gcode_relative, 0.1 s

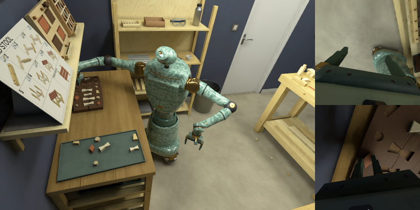R 391 -718 909, -4 -19 -98, -98 22 0, 24. L 347 383 701, 0 0 -100, 0 -100 0, 110. Base. Camera 1332 429 1869, -71 -28 -64, -42 90 8

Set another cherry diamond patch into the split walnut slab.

T1 G91 G1 X-0.1 Y0.0 Z1.5 A0.0 B0.0 C0.0 S0.0
